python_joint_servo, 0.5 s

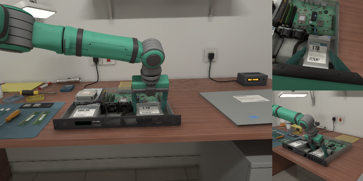R joints 38 76 100 84 131 76 -86, 269 -713 804, 33 -33 -89, -71 -71 0, 101. Camera -231 -126 1126, 67 -68 -30, -72 -69 -3
arm.servo_j([0.670, 1.323, 1.739, 1.471, 2.295, 1.326, -1.506])
arm.gripper.move(0.101)

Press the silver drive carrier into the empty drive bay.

arm.servo_j([0.673, 1.311, 1.746, 1.454, 2.308, 1.312, -1.506])
arm.gripper.move(0.091)
